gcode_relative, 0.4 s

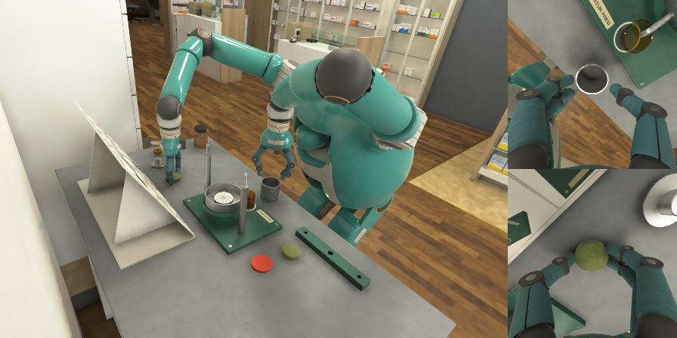R 537 -208 17, 1 1 -100, -46 -89 -1, 43, tips 0 -33 145, 12 27 146, -12 28 146. L 296 13 97, 0 0 -100, 82 -58 0, 51, tips 0 35 146, 12 -34 146, -12 -33 147. Base. Camera 787 655 590, -47 -71 -52, -86 51 8

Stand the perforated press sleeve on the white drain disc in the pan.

T1 G91 G1 X0.0 Y0.0 Z0.0 A0.0 B0.0 C0.0 S28.2
T2 G91 G1 X-0.2 Y-1.1 Z-6.0 A0.0 B0.0 C0.0 S69.4
T2 M100 (thumb) 0.0 8.8 0.0
T2 M100 (index) 0.0 -8.9 -0.1
T2 M100 (middle) 0.0 -8.9 0.0
